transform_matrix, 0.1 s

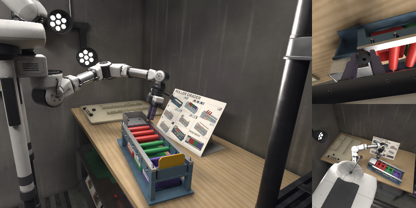R 706 -135 162, -25 4 -97, -18 -98 0, 28. Base. Camera 178 -1011 516, 52 81 -27, 85 -53 4
matrix: 0.951 -0.178 -0.251 0.706 -0.173 -0.984 0.041 -0.135 -0.254 0.005 -0.967 0.162; gripper: 0.028
base: 0.000 0.000 0.000

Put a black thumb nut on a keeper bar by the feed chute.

matrix: 0.953 -0.176 -0.246 0.706 -0.173 -0.984 0.036 -0.132 -0.249 0.008 -0.969 0.160; gripper: 0.000
